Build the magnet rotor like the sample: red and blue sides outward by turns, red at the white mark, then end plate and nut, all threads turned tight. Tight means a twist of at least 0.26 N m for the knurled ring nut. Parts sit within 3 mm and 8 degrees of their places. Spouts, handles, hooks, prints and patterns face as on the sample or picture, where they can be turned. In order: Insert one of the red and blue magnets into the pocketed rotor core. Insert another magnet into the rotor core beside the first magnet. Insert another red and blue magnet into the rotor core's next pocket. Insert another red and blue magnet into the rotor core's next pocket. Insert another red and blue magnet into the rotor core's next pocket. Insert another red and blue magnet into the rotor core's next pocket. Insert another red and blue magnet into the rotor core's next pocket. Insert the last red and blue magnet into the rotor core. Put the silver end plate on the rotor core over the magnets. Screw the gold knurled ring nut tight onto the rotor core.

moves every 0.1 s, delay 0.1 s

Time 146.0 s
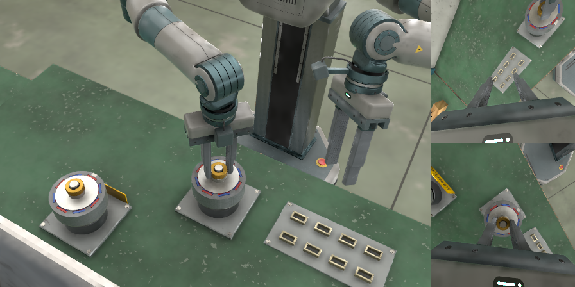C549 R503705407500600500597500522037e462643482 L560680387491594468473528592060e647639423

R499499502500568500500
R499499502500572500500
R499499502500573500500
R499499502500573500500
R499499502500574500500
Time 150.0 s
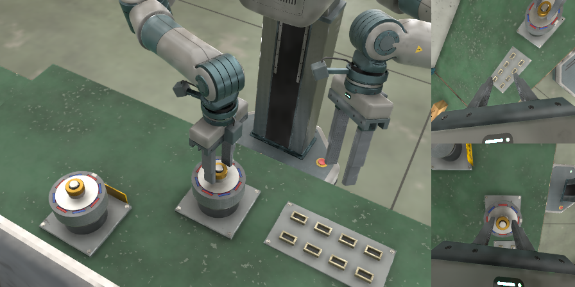C549 R503705407500600500559500581049e463649481 L560680387491594468473528592060e647639423

R500498501500436500500
R500499501500430500500
R500499502500428500500
R500499502500427500500
R500499502500427500500
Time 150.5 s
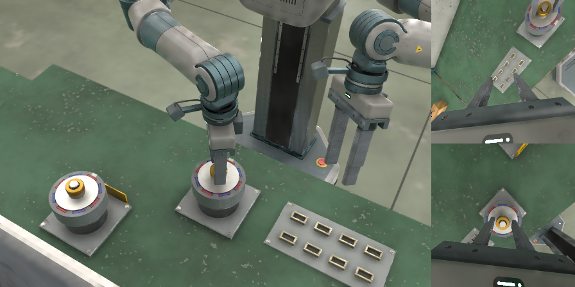C549 R503705407500600500479500598049e462648481 L560680387491594468473528592060e647639423

R499499501500427500500
R499499501500427500500
R499499502500427500500e504501499 Le498501499
R500498502500427500500
R500499502500427500500
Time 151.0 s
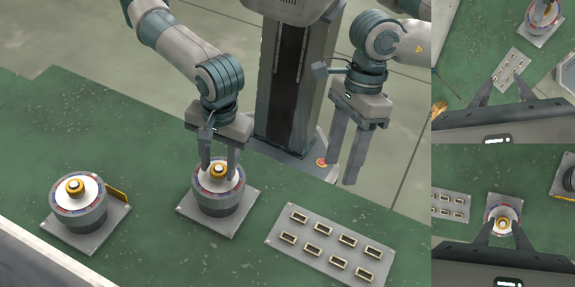C549 R503705407499600500406500535049e462646481 L560680387491594468473528592060e647639423

R500499502500426500500
R500499502500426500500
R500498502500426500500
R500498502500427500500
R500499501500427500500
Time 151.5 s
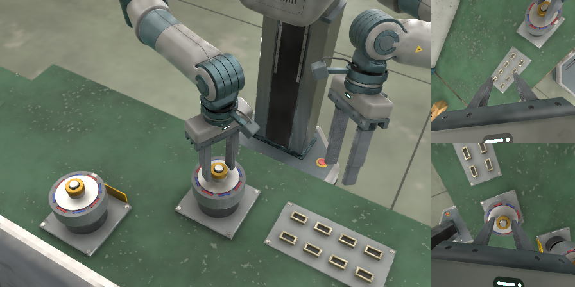C549 R503705407500600500421500438049e462646481 L560680387491594468473528592060e647639422

R500499501500427500500
R500499502501427500500
R500499502501427500500
R500499502500427500500
R499499502500427500500
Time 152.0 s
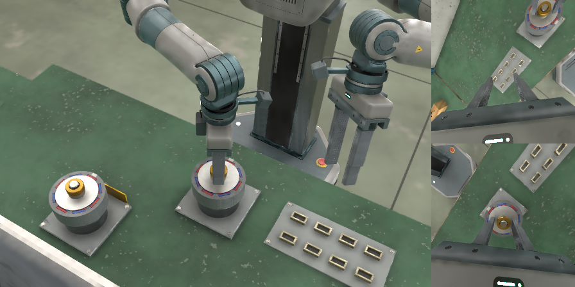C549 R503705407500600500510500401049e462644481 L560680387491594468473528592060e647639422

R499499502500427500500
R499499502500427500500
R500499501500426500500
R500498501500426500500
R500498502500431500460
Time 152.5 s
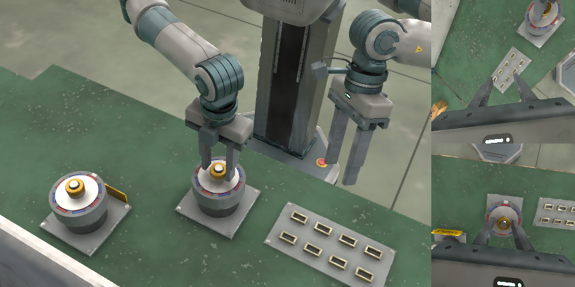C549 R503705407500600500590500456049e462644482 L560680387491594468473528592060e647639422

R500499502500440500460
R500499502500456500460
R499499502500474500500
hold
hold
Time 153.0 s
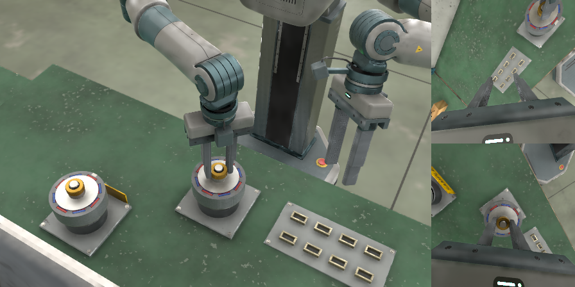C549 R503705407500600500595500530037e462643482 L560680387491594468473528592060e647639422

hold
hold
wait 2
R499499502500513500500e505505497
R499499502500528500500
R499499502500547500500
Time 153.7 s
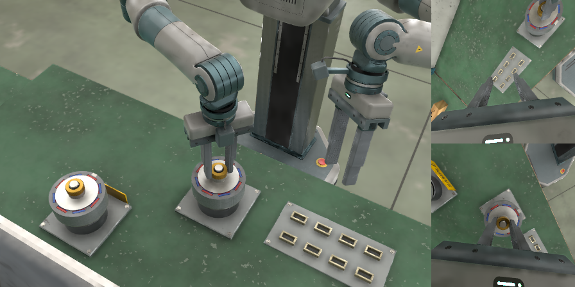C549 R503705407500600500595500531037e462643482 L560680387491594468473528592060e647639422

R499499502500560500500
R499499502500568500500
R499499502500571500500
R499499502500573500500
R499499502500573500500
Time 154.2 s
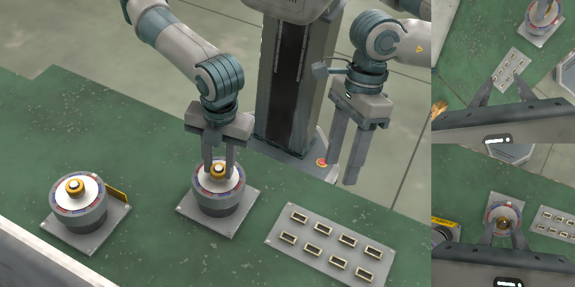C549 R503705407500600500589500455037e462644481 L560680387491594468473528592060e647638423

R499499502500574500500
R498499502500573500500
R498499502500574500500
R498499503500573500500
R498499503500574500500
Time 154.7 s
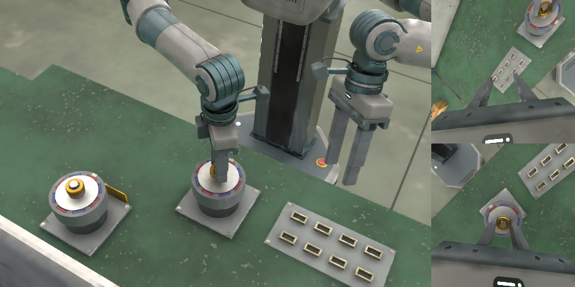C549 R503705406500600500510500400037e462645481 L560680387491594468473528592060e647638423

R498499503500573500500
R498499503500574500500e504506498
R498499503500573500500
R498498503500573500500
R499498504500573500500
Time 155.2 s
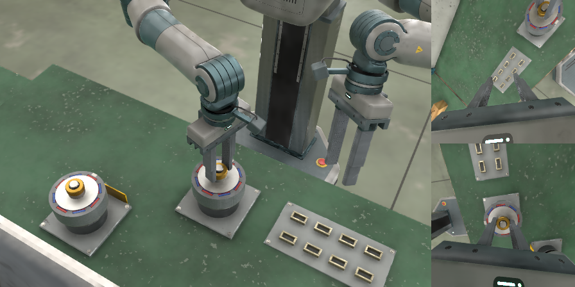C549 R503705406500600500421500439037e462646481 L560680387491594468473528592060e647639422

R499498504500574500500
R499498504500574500500
R499498504500574500500
R499498504500573500500
R499498504500574500500
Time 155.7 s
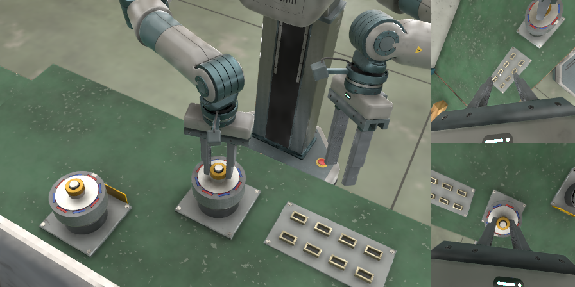C549 R503705406500600500406500534037e462647481 L560680387491594468473528592060e647639422

R499499502500489500500
hold
R498499501
hold
hold
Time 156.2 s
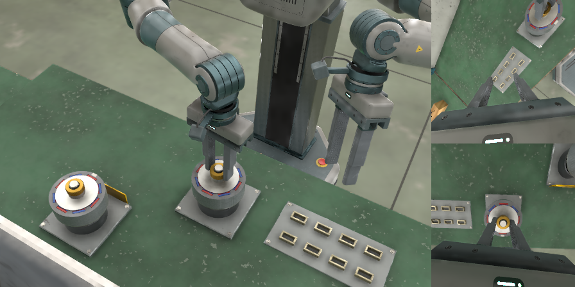C549 R503705407500600500415500553037e462647481 L560680387491594468473528592060e647639422

R499499501500503500500
R499499501499514500500
R499499501499525500500
R499499501499532500500
R499499501500533500500
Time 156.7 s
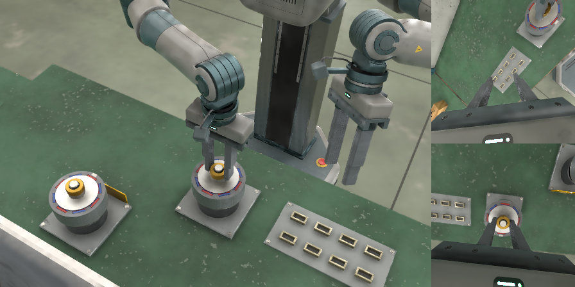C549 R503705407500600500417500555037e462646481 L560680387491594468473528592060e647639422

R498499501500529500500
R498499501500520500500
hold
R499499502
hold
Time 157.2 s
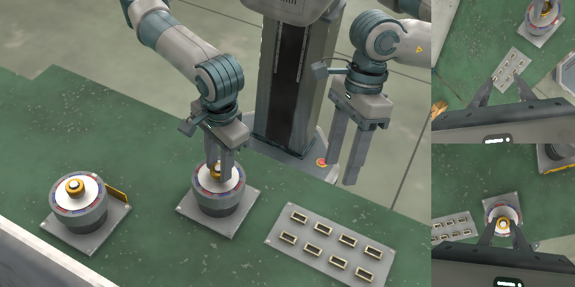C549 R503705406500600500439500579037e462647481 L560680387491594468473528592060e647639422

hold
hold
R499499502500502500512
hold
hold
hold
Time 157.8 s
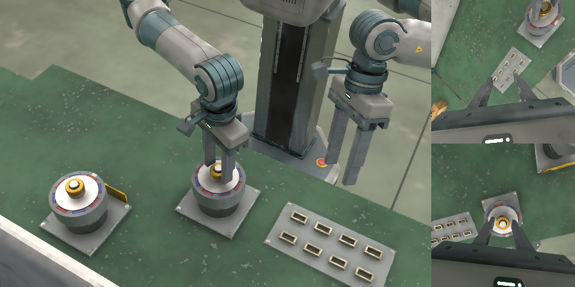C549 R503705407500600500441500581049e462647481 L560680387491594468473528592060e647639422

hold
hold
hold
R500487502
R500475503499499500500
R500465507496494500500
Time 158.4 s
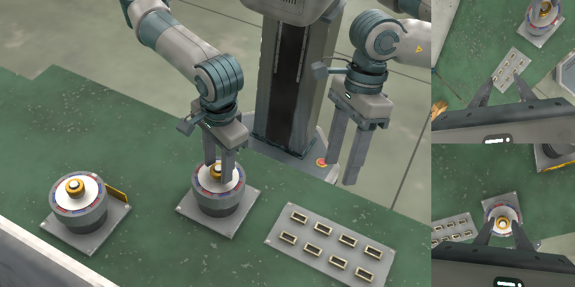C549 R503705407500600500441500581049e462646481 L560680387491594468473528592060e647639422

R500464513494488500521
R499467518492482501500
R499471521490479501500
R499475524490478502500e468496515
R500477525490477502500
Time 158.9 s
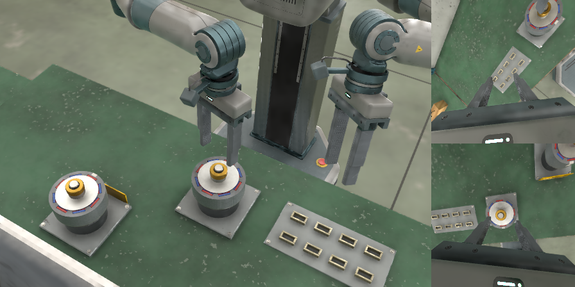C549 R503692411500600492429506570070e454640485 L560680387491594468473528592060e647639422

R500478526490477503500
R499479526490478504500
R499479526490478505500
R499480526490478505500
R499480526490478505500
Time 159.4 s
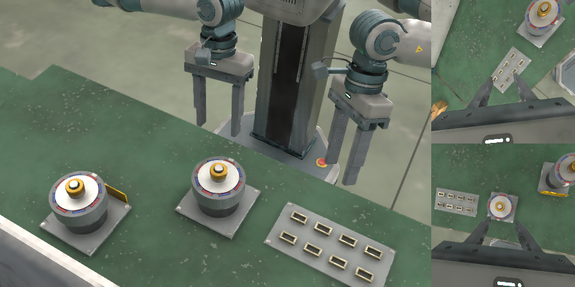C549 R503683420500597477411510544070e442638491 L560680387491594468473528592060e647639423

R499481525491480505500
R499482523493484505500
R500484520495488504500
R500489514
hold
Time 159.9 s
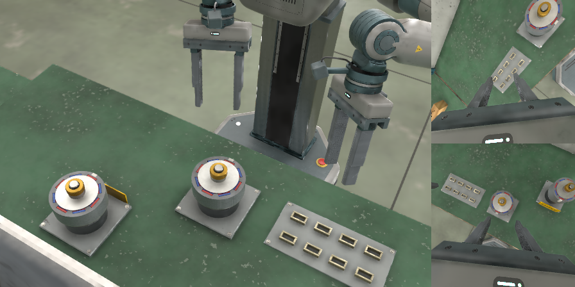C549 R503676429500594465402507518070e433634497 L560680387491594468473528592060e647639423

hold
hold
hold
R500499502
hold
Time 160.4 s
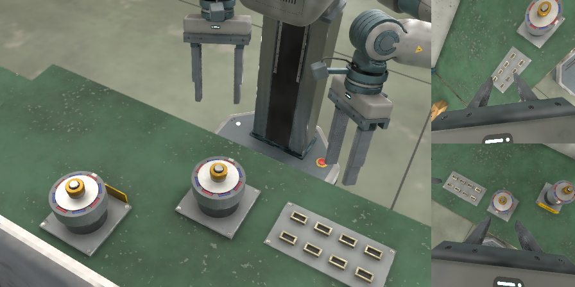C549 R503675431501594465401506515070e432633498 L560680387491594468473528592060e647639423

hold
hold
hold
hold
hold
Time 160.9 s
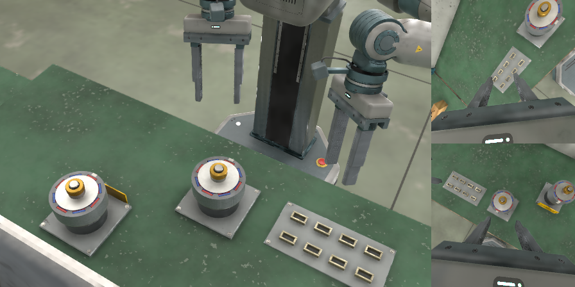C549 R503675431501594465401506515070e433633498 L560680387491594468473528592060e647639423

done
